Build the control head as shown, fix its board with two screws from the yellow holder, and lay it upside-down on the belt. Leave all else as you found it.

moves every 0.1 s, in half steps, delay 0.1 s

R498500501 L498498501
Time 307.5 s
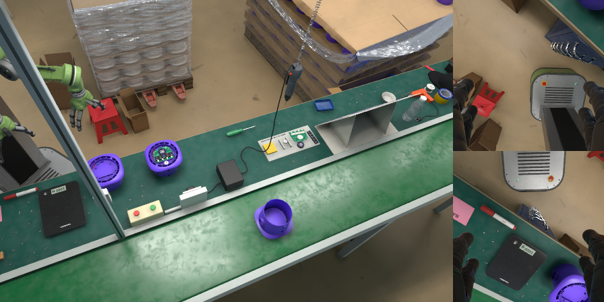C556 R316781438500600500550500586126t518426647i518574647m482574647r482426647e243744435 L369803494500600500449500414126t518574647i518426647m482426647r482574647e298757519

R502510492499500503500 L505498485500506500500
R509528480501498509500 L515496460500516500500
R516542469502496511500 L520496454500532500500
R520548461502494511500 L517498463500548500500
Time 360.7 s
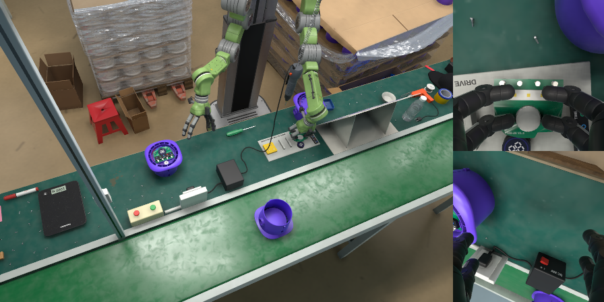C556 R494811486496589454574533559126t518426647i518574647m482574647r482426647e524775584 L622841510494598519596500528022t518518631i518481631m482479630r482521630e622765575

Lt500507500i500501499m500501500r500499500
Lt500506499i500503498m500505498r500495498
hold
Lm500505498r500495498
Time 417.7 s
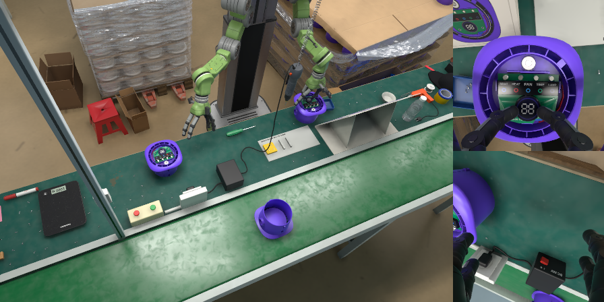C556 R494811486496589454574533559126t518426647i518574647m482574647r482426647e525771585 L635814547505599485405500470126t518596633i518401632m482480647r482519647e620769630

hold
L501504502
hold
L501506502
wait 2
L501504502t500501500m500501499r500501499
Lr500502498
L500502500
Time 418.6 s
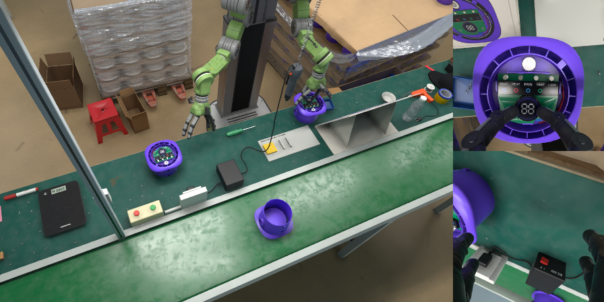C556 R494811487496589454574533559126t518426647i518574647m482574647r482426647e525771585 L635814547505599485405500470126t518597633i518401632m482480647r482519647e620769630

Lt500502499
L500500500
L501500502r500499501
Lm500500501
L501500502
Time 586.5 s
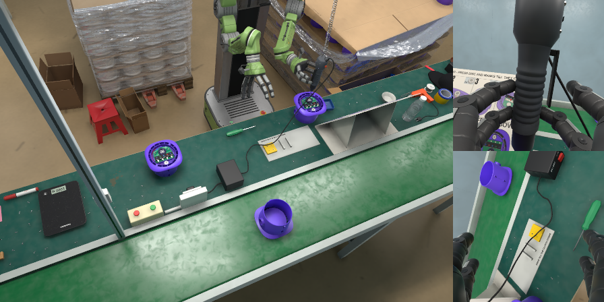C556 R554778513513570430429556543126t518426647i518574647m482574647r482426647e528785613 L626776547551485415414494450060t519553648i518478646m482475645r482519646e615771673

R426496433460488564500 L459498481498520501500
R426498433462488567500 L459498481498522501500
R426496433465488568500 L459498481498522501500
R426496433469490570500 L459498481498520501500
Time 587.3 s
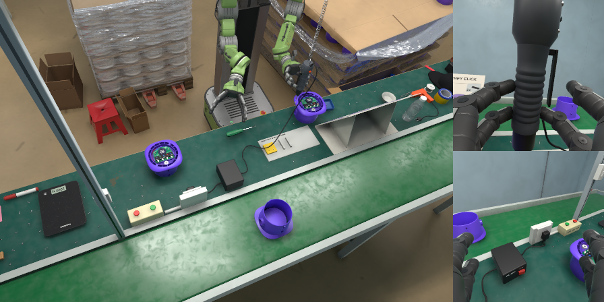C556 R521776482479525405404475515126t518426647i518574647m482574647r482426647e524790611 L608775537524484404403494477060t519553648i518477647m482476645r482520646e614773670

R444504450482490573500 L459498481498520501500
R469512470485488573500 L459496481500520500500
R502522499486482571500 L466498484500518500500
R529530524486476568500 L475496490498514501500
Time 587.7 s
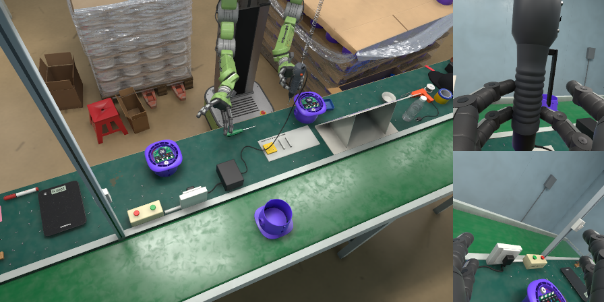C556 R511777472480502402430430513126t518426647i518574647m482574647r482426647e523791610 L599774532510485402401494491060t519553648i518477647m482476645r482520646e613774667

R543532537488476560500 L486498497
R546528539488478552500 L496498500500504500500
R547526541488478548500 L499498503
R559532548485472555500e499464536
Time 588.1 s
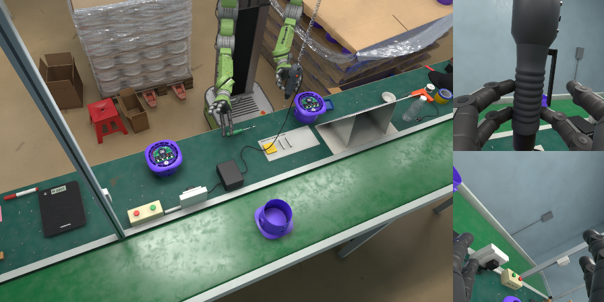C556 R520782478496491400460409510126t518426647i518574647m482574647r482426647e522791617 L596774531505485401400494496060t519553648i518477647m482476645r482520646e613775667

R572540556482468561500e498490534
R573542562479466563500
R570538565474466564500
R569536567470466562500
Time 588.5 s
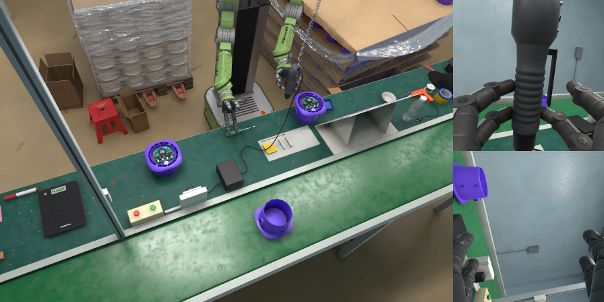C556 R536791491527482405506402520126t518426647i518574647m482574647r482426647e522787627 L596774531505485401400494496060t519553648i518477647m482476645r482520646e613775667

R567532568467464559500
R567530568465464556500
R566530567463462554500
R565528565460460552500
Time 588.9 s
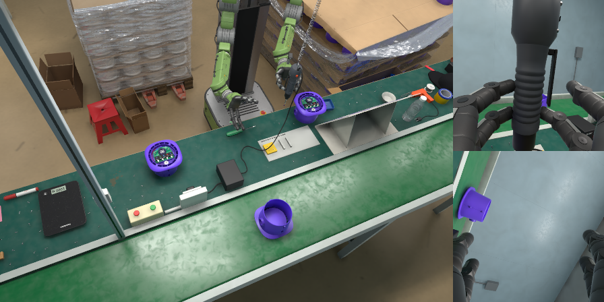C556 R550798505554480419535417544126t518426647i518574647m482574647r482426647e522790629 L596774531505485401400494496060t519553648i518477647m482476645r482520646e613775667

R564528563457458549500
R564528559455456545500
R562524556455454541500
R561522544456454535500
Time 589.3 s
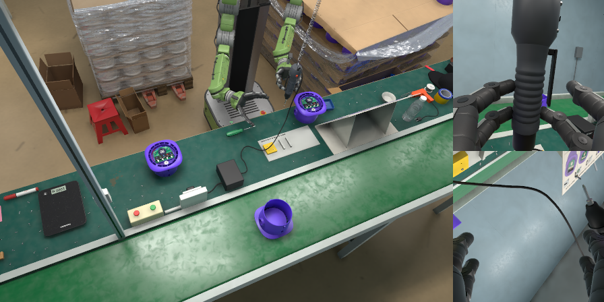C556 R567805521585485449541456580126t518426647i518574647m482574647r482426647e522791624 L596774531505485401400494496060t519553648i518477647m482476645r482520646e613775667

R560520531457454530500e496490431
R552514519463456524500
R545510511470462519500
R538508507477470517500
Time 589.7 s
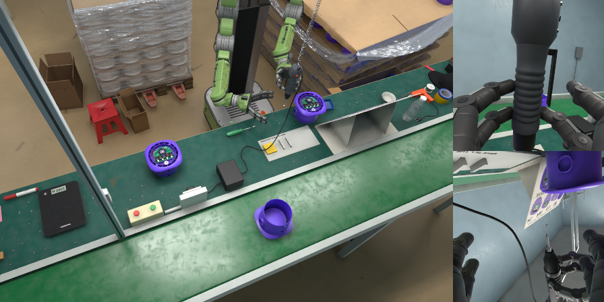C556 R578810527597493479520486597126t518426647i518574647m482574647r482426647e521790613 L596774531505485401400494496060t519553648i518477647m482476645r482520646e613774667

R529504505484478512500
R515500505490488506500
R504498502497496502500
hold
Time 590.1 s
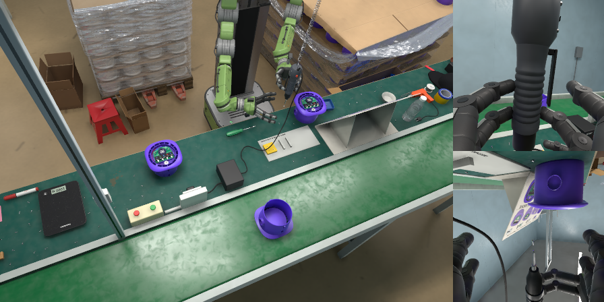C556 R584812529600500496504500600126t518426647i518574647m482574647r482426647e522788605 L596774531505485401400494496060t519553648i518477647m482476645r482520646e613774667

hold
Rt500504499i500498499m500498499r500502499
Rt500503500i500495501m500490503r500510503
Rt500505501i500494501m500478506r500522506
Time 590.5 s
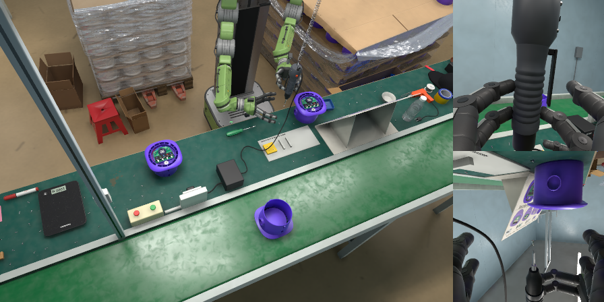C556 R584812529600500496504500600126t518428646i518572647m482572647r482428647e522788604 L596774531505485401400494496060t519553648i518477647m482476645r482520646e613774667

Rt500508501i500492501m500478505r500522505
Rt500507501m500478504r500522504
Rt500506500i500493500m500479501r500521501
Rt500507500i500493500m500482500r500518500
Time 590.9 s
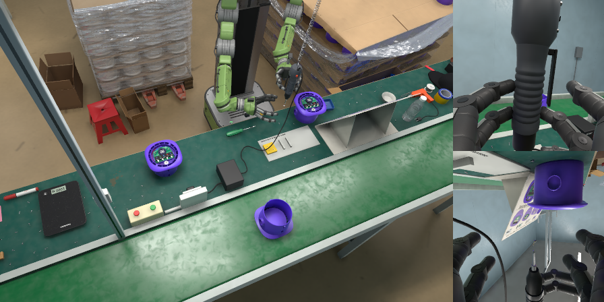C556 R584811528600500496504500600111t518436648i518564648m482548652r482452652e522788604 L596774531505485401400494496060t519553648i518477647m482476645r482520646e613774667

Rt500508500i500493500m500486499r500514499
Rt500510499i500493499m500490498r500510498
Rt500507499i500493499m500492497r500508497
Rm500493497r500507497
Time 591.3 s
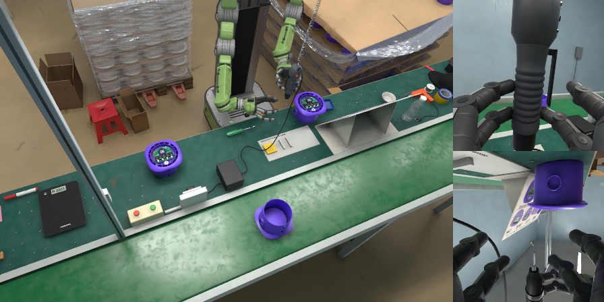C556 R584812528600500496504500600096t518445647i518556648m482532652r482468652e522788604 L596774531505485401400494496060t519553648i518477647m482476645r482520646e613774667

Rm500494497r500507497
R504500502i500499500m500494497r500506497
R518500505m500496498r500504498
R533500507
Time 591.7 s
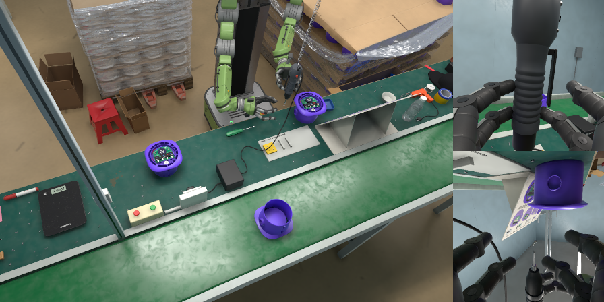C556 R585812529600500496504500600087t518449647i518552647m482523647r482478647e523788605 L596774531505485401400494496060t519553648i518477647m482476645r482520646e613774667

R540500507
R540500507
R534500505
R524500504
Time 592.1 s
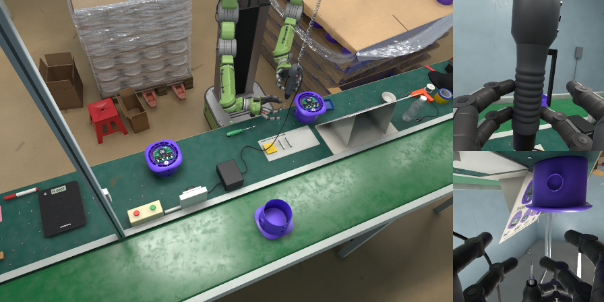C556 R593812530600500496504500600087t518449647i518551647m482522647r482479647e525789605 L596774531505485401400494496060t519553648i518477647m482476645r482520646e613774667

R512498504
hold
hold
hold
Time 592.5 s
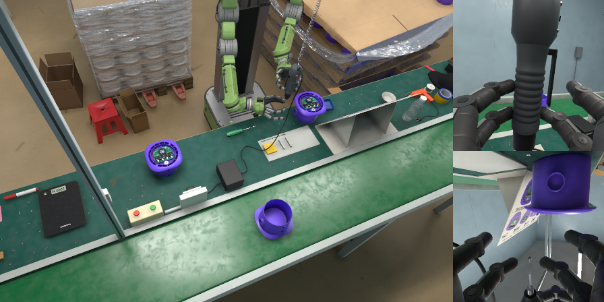C556 R596812530600500496504500600087t518449647i518551647m482522647r482479647e525789605 L596774531505485401400494496060t519553648i518477647m482476645r482520646e613774667

hold
hold
hold
hold
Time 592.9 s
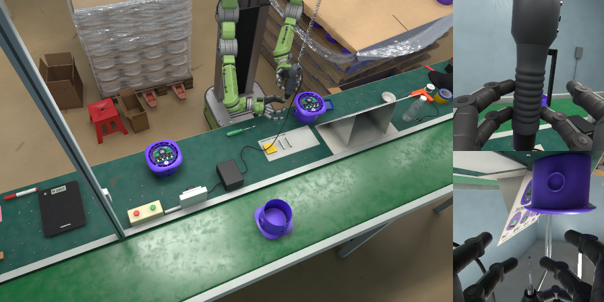C556 R596812530600500496504500600087t518449647i518551647m482522647r482479647e525789605 L596774531505485401400494496060t519553648i518477647m482476645r482520646e613774667

R499500503
R499502503
hold
hold
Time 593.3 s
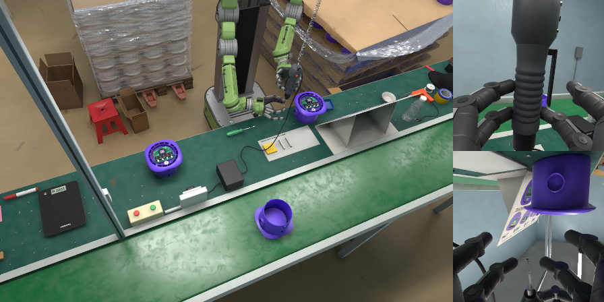C556 R596812530600500496504500600087t518449647i518551647m482522647r482479647e525789605 L596774531505485401400494496060t519553648i518477647m482476645r482520646e613774667

hold
Rm500489500r500511500
hold
Rm500489500r500511500
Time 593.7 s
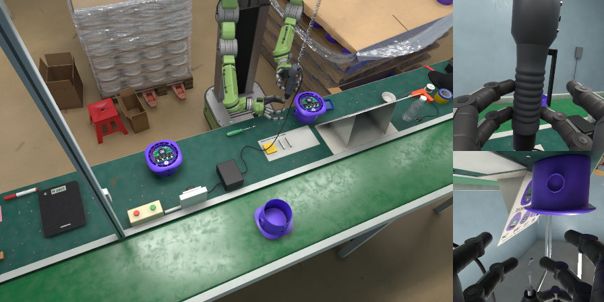C556 R596812530600500496504500600087t518449647i518551647m482517647r482483647e525789605 L596774531505485401400494496060t519553648i518477647m482476645r482520646e613774667

Rm500493500r500507500
hold
hold
hold
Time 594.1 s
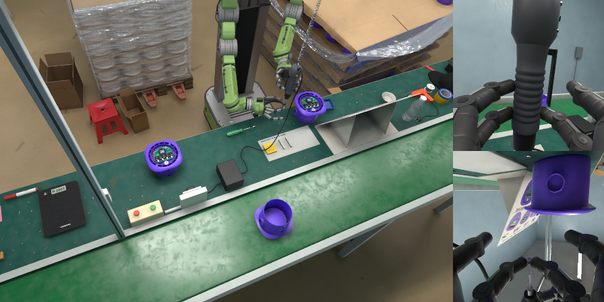C556 R596812530600500496504500600087t518449647i518551647m482509647r482491647e525789605 L596774531505485401400494496060t519553648i518477647m482476645r482520646e613774667

Rr500501499
Rm500499499
hold
hold
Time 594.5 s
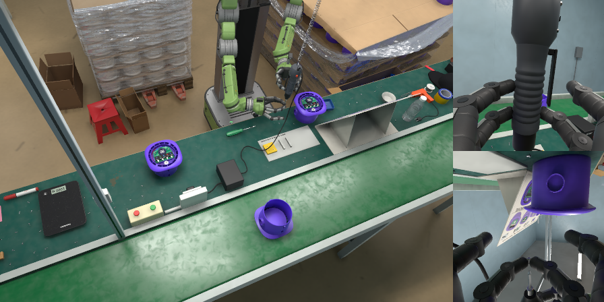C556 R596812530600500496504500600087t518449647i518551647m482508647r482492647e525789605 L596774531505485401400494496060t519553648i518477647m482476645r482520646e613774667

Rm500493495r500507495
Rm500491494r500509494
Rm500490494r500511494
Rm500488493r500513493
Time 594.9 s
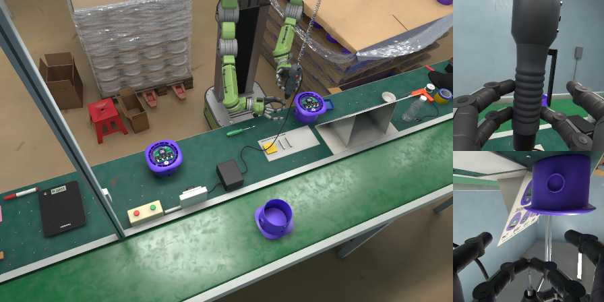C556 R596812530600500496504500600087t518449647i518551647m482507645r482493645e525789605 L596774531505485401400494496060t519553648i518477647m482476645r482520646e613774667

Rm500485493r500515493
Rm500484493r500516493
Rm500485494r500515494
Rm500486495
